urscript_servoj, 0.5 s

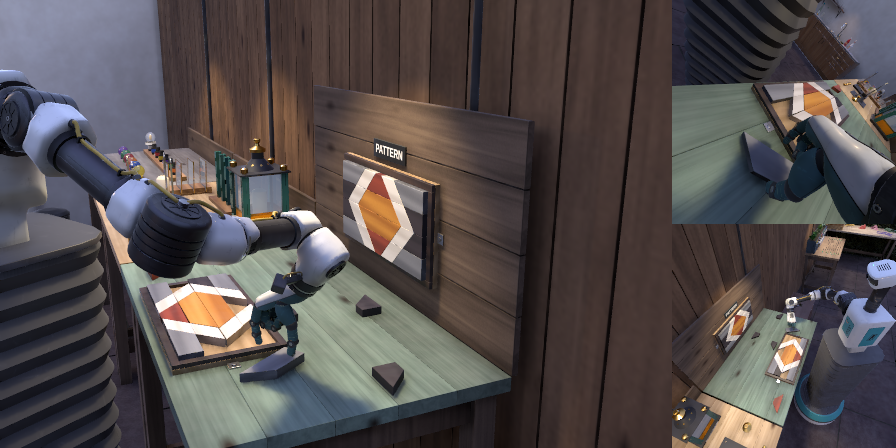R joints -13 66 97 104 -80 -93, 286 -421 59, 0 3 -100, -4 100 3, 42, tips 15 7 125, 15 86 126, 7 44 74, -9 41 66, -21 39 60. Torso joints 460. Base. Camera -572 -1229 622, 76 59 -27, 61 -80 -1
servoj([-0.2218, 1.1566, 1.6963, 1.8127, -1.3906, -1.6171])
rq_move(142)
set_thumb([0.015, 0.007, 0.125])
set_index([0.015, 0.086, 0.126])
set_middle([0.007, 0.044, 0.074])
set_ring([-0.009, 0.041, 0.066])
set_little([-0.021, 0.039, 0.060])
set_torso([0.460])
set_base([0.000, 0.000, 0.0000])

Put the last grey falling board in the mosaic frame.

servoj([-0.1265, 0.9891, 1.6078, 1.6565, -1.5045, -1.6452])
rq_move(160)
set_thumb([0.015, 0.011, 0.124])
set_index([0.015, 0.081, 0.126])
